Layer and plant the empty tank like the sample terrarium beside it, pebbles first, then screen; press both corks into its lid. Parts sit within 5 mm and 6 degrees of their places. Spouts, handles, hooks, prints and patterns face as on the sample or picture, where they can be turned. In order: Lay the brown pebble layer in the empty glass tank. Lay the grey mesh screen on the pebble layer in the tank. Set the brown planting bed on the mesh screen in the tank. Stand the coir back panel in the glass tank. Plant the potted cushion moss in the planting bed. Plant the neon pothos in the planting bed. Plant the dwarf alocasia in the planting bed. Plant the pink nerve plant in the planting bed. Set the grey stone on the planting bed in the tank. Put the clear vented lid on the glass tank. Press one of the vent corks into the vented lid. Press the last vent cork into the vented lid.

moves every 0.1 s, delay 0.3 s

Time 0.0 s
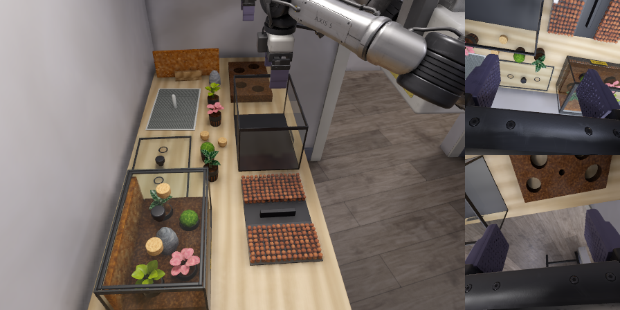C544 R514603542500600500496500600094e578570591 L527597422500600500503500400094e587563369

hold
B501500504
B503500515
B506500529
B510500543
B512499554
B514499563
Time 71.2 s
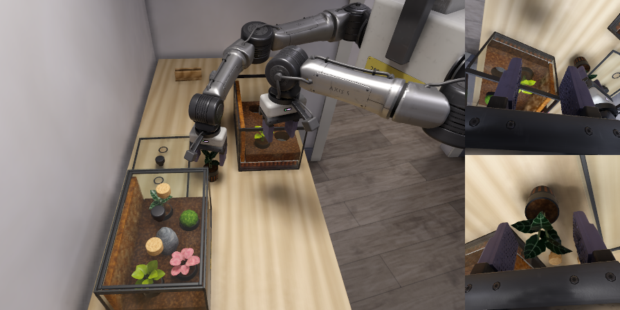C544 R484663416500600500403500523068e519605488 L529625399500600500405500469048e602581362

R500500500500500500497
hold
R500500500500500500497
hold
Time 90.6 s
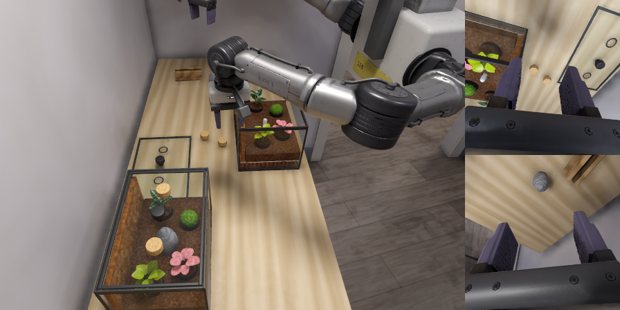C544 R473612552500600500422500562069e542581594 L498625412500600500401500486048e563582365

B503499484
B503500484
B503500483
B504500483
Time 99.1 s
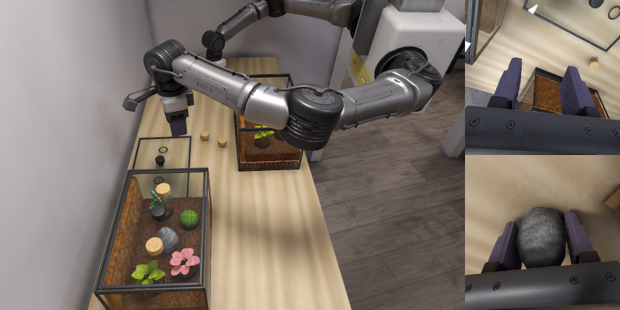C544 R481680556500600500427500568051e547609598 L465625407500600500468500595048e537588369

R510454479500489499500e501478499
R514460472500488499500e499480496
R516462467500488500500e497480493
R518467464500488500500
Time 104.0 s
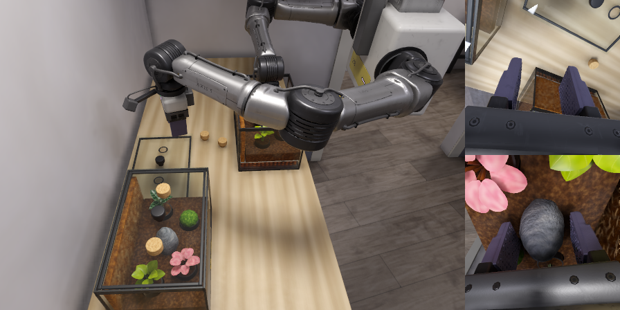C544 R528657460500600500404500471062e526595541 L465625407500600500468500595048e537588369

R489465532e508480533
R486472540
R484479544
R484485546
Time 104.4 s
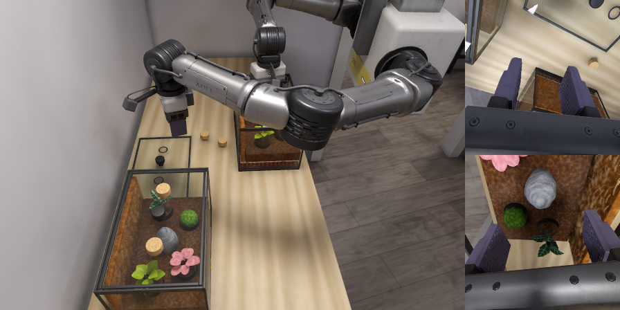C544 R527637465500600500404500471094e528583546 L465625406500600500468500595048e537588369

R483489548
R483493549
R483496549e516501538
R483497549
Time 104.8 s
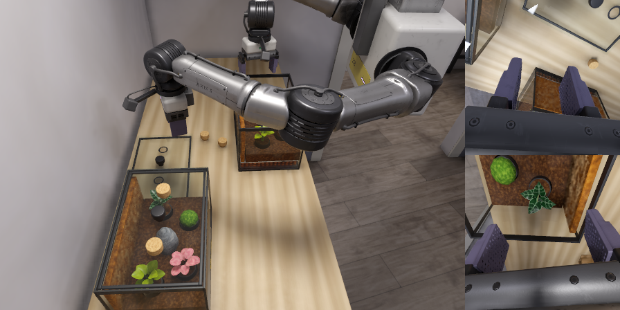C544 R520627483500600499404500471094e532579565 L465625407500600500468500595048e537588369

R483498549
R483500546
R486501538
R490502528
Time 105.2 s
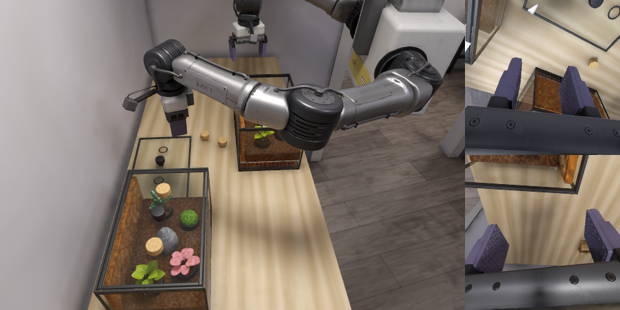C544 R512624508500600499404500471094e541582587 L465625407500600500468500595048e537588369

R495501514
R499500504
R500500500
Re501496500
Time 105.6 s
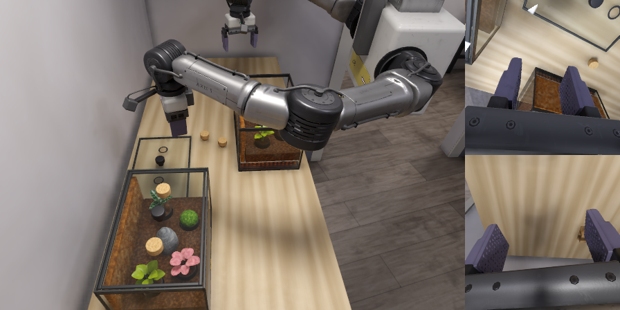C544 R506625522500600499404500471094e546584594 L465625407500600500468500595048e537588369

hold
hold
B501500501
B510501507
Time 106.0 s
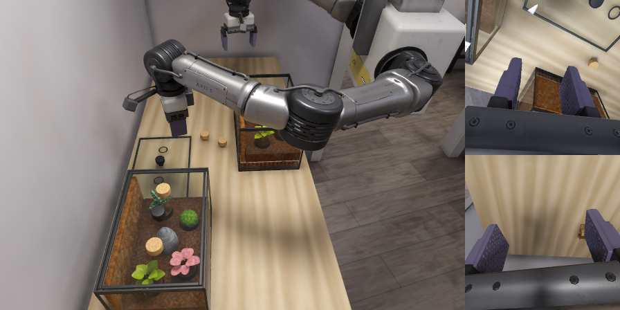C544 R506625523500600500404500471094e546584595 L465625407500600500468500595048e537588369

B524502517
B535503525
B536502526
B527501519
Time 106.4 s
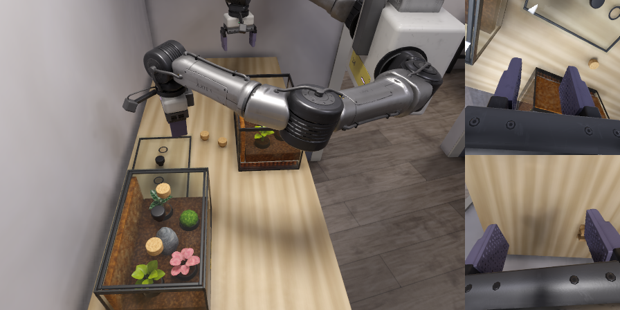C544 R505625523500600500405500470094e544583594 L465625406500600500467500595048e537588369

B512501508
hold
hold
hold
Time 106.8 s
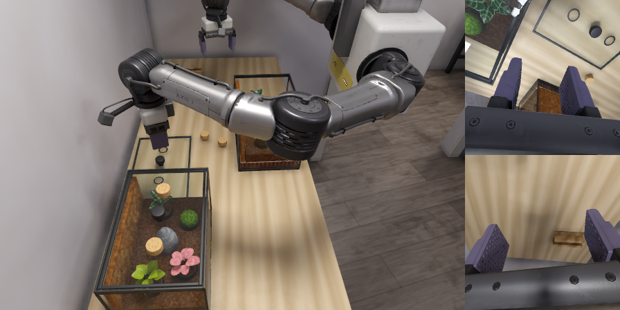C544 R486624513500600500407500463094e522583587 L454624393499600500461500592048e531588362

hold
hold
hold
hold
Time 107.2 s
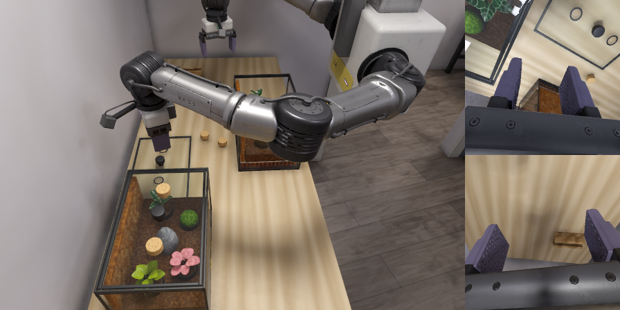C544 R488625513500600500407500463094e522583587 L456625394500600500461500592048e530588362

hold
L499501501
L497509507500501500500
L495519514
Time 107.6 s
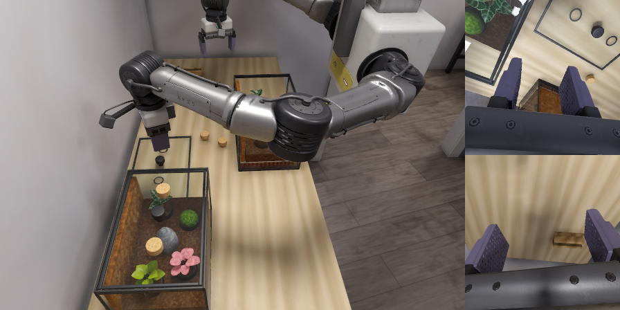C544 R487625513500600500407500463094e522583587 L456625393500600500461500592048e530588362

L491529523500502500500
L489536529500502500500
L487540531500502500500
L487540531e483517524
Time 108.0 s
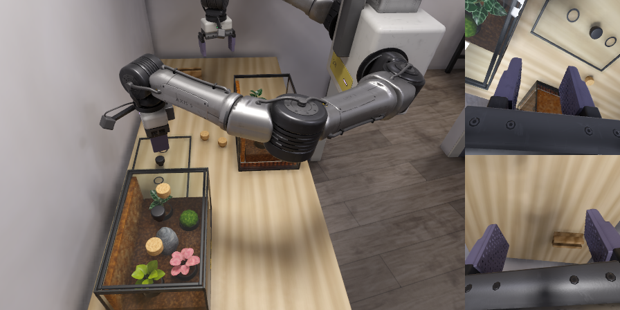C544 R487625513500600500407500463094e522583587 L454630397500600500462500592048e527592365

L488540531500502500500e483516526
L488540531
L488540532500502501500
L488538530500502501500
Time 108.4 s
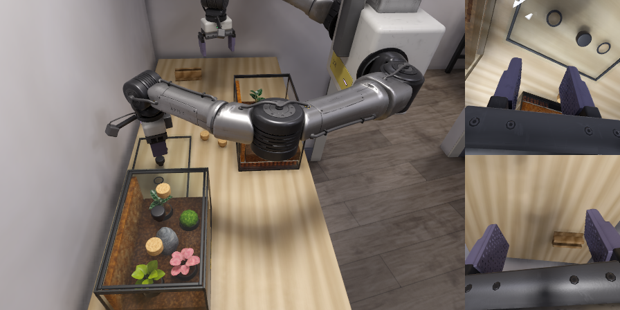C544 R487625513500600500407500463094e522583587 L449646409500600500464500593048e522598373

L490531524500502500500
L493523518
L496511509
L499503502
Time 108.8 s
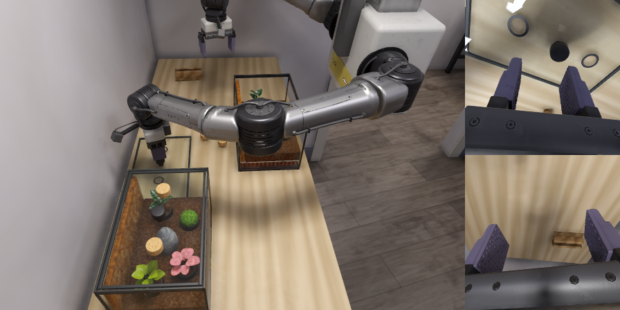C544 R487625513500600500407500463094e521583587 L443663423500600500467500594048e515607385

hold
hold
L500512500
L501524500500500501489
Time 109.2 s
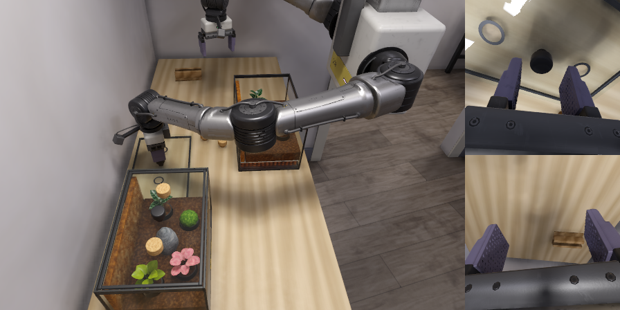C544 R487625513500600500407500463094e521583587 L442669428501600500468500595048e513611391

L502525500e501510501
L501519500
L499510500
hold
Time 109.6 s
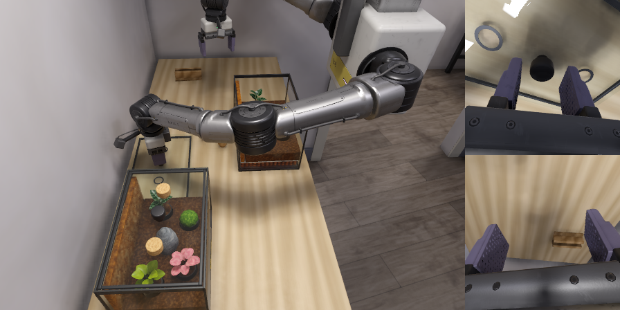C544 R487625513500600500407500463094e521583587 L442675428500600500468500595048e514614392

hold
L501500500500500500463
hold
L500500500
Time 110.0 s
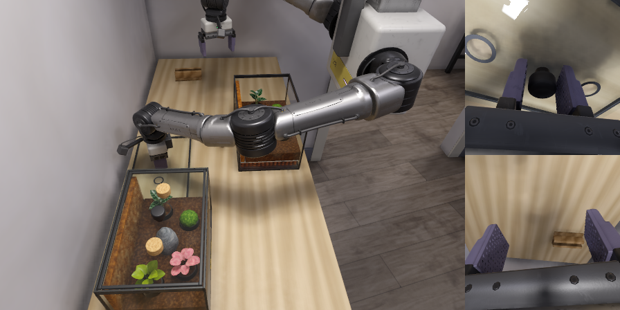C544 R487625513500600500407500463094e522583587 L442680428500600500468500595037e514616393

hold
L500498500
L500488500
L500475500
